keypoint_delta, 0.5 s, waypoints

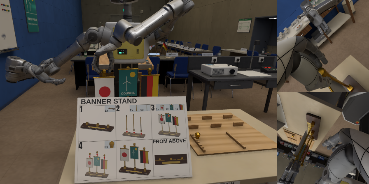R -439 216 1012, 94 -33 -8, 34 93 16, 104, tips 9 -10 133, 25 112 135, 7 113 135, -11 113 131. L -174 199 975, 0 100 0, 100 0 -2, 32, tips 15 -26 134, 25 -75 135, 7 -75 135, -11 -75 131. Base. Camera 509, 1 31 95, 100 -2 0

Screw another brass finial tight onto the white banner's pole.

R500500500 L500498498483501499516501502t502490500i500510500m500507500r500507500 B500500500
